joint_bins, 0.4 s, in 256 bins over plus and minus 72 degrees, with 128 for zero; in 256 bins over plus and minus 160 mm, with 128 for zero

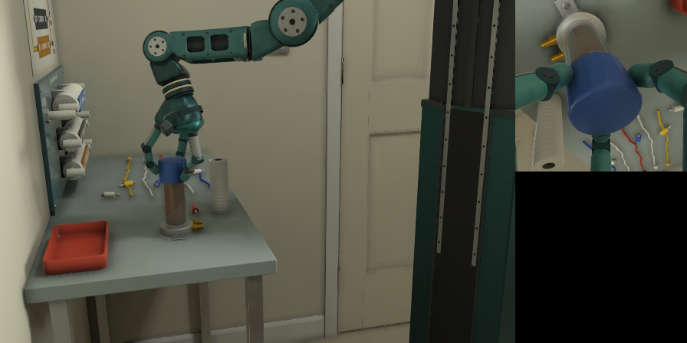R joints 44 40 47 14 -108 33, 445 -344 141, 7 -25 -97, 25 -93 26, 54, tips 0 -35 151, 30 17 151, -31 18 151. Torso joints 834. Base. Camera 977 670 440, -57 -77 -27, -80 60 -2

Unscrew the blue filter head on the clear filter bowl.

127 129 126 93 125 42 67 128 128 128 128 128 128 128 128 128 128 128 128 128
